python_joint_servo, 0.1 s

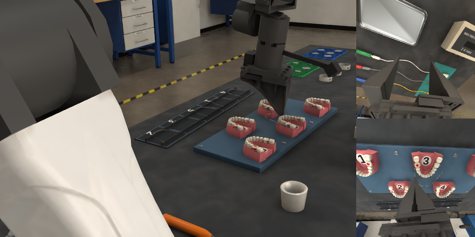R joints -23 1 121 52 87 -27, 288 -409 43, 12 1 -99, -7 100 0, 0. L joints 1 30 73 83 90 -1, 398 297 101, -9 0 -100, 2 100 0, 75. Camera 39 422 380, 48 -79 -38, -86 -50 -5
right.servo_j([-0.404, 0.020, 2.106, 0.907, 1.514, -0.470])
right.gripper.move(0.000)
left.servo_j([0.010, 0.515, 1.271, 1.440, 1.569, -0.012])
left.gripper.move(0.075)

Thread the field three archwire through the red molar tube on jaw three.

right.servo_j([-0.404, 0.004, 2.123, 0.907, 1.514, -0.470])
